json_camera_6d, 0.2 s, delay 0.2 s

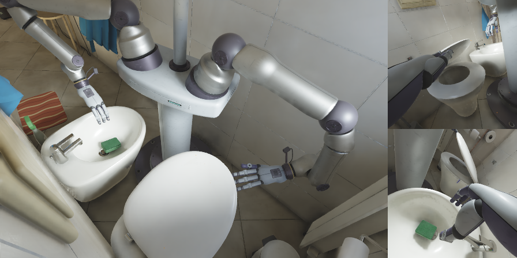R -459 -78 1107, -7 63 77, 67 60 -43, 84, tips 17 1 137, 27 102 138, 6 102 138, -16 102 134. L 229 213 956, -56 43 71, 80 5 60, 35, tips 61 -114 82, 34 -161 102, 6 -169 111, -22 -160 106. Camera 1380, 6 -62 -78
{"right": {"position": [-0.459, -0.078, 1.107], "rotation": [0.736, -0.490, 0.467, 0.673, 0.604, -0.427], "gripper": 0.084, "thumb": [0.017, 0.001, 0.137], "index": [0.027, 0.102, 0.138], "middle": [0.006, 0.102, 0.138], "ring": [-0.016, 0.102, 0.134]}, "left": {"position": [0.229, 0.213, 0.956], "rotation": [-0.220, -0.901, 0.374, 0.801, 0.053, 0.597], "gripper": 0.035, "thumb": [0.061, -0.114, 0.082], "index": [0.034, -0.161, 0.102], "middle": [0.006, -0.169, 0.111], "ring": [-0.022, -0.160, 0.106]}}

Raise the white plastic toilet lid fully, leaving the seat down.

{"right": {"position": [-0.459, -0.078, 1.107], "rotation": [0.736, -0.490, 0.467, 0.673, 0.604, -0.428], "gripper": 0.084, "thumb": [0.017, 0.001, 0.137], "index": [0.027, 0.102, 0.138], "middle": [0.005, 0.102, 0.137], "ring": [-0.016, 0.103, 0.133]}, "left": {"position": [0.191, 0.182, 0.866], "rotation": [-0.277, -0.891, 0.360, 0.786, 0.006, 0.618], "gripper": 0.037, "thumb": [0.061, -0.114, 0.082], "index": [0.034, -0.158, 0.105], "middle": [0.005, -0.177, 0.099], "ring": [-0.022, -0.160, 0.106]}}
